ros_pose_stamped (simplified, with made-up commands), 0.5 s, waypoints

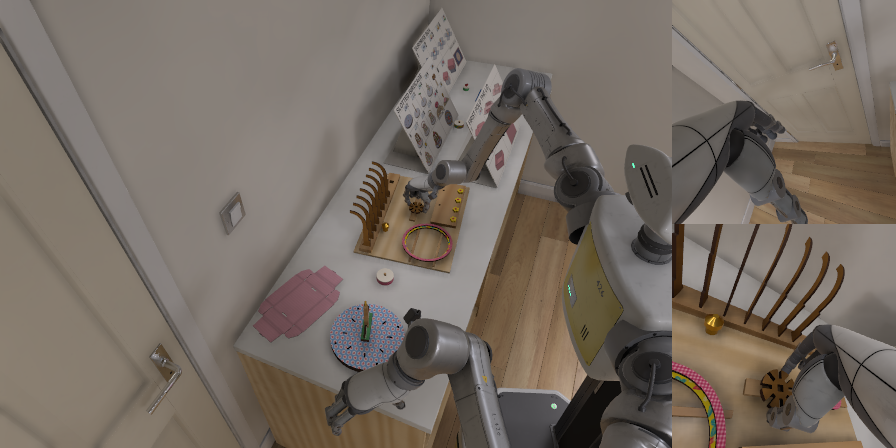R 438 -650 49, 0 0 -100, 80 -60 0, 32, tips 13 16 134, 17 80 135, 7 48 68, -11 46 60. L 569 248 414, 0 0 -100, -96 -29 0, 104, tips 9 10 133, 25 -112 135, 6 -113 135, -11 -113 131. Base. Camera 531 625 1310, 11 -68 -73, -99 -8 -7
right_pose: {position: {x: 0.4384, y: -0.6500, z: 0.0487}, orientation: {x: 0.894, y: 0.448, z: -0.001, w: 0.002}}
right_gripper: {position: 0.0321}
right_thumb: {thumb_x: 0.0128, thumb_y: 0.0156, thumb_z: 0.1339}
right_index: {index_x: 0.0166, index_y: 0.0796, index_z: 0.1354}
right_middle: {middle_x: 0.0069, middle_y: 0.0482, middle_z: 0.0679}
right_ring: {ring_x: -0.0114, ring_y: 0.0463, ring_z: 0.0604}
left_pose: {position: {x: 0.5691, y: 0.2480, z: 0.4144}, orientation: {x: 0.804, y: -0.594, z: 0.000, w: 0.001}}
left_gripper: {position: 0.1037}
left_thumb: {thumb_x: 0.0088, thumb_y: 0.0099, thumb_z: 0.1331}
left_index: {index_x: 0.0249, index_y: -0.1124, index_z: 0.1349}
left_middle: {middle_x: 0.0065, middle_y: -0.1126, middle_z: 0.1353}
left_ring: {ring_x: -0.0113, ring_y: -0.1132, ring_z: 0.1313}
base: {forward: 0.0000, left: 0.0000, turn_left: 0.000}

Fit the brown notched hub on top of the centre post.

right_pose: {position: {x: 0.4531, y: -0.6015, z: 0.0715}, orientation: {x: 0.891, y: 0.453, z: 0.000, w: 0.000}}
right_gripper: {position: 0.0169}
right_thumb: {thumb_x: 0.0138, thumb_y: 0.0335, thumb_z: 0.1319}
right_index: {index_x: 0.0176, index_y: 0.0626, index_z: 0.1322}
right_middle: {middle_x: 0.0069, middle_y: 0.0489, middle_z: 0.0673}
right_ring: {ring_x: -0.0115, ring_y: 0.0465, ring_z: 0.0603}
left_pose: {position: {x: 0.5689, y: 0.2480, z: 0.4145}, orientation: {x: 0.804, y: -0.594, z: 0.000, w: 0.002}}
base: {forward: -0.0003, left: 0.0000, turn_left: 0.000}
